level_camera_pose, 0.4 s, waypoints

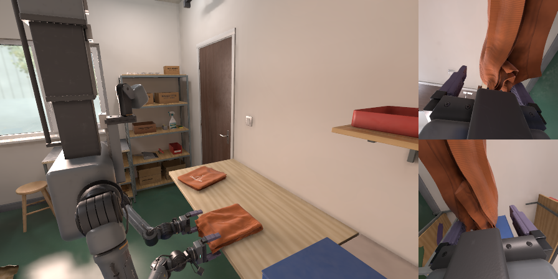R 30 777 827, 90 0 44, 0 -100 0, 94. L -65 778 1021, 90 0 44, 0 100 0, 94. Base. Camera 1587, 0 27 96, 100 2 0
R507694457590500544500400500094 L484695505590500544500600500094 B500500500

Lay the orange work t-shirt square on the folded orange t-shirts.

R507694457590500544500400500054 L484694505590500544500600500054
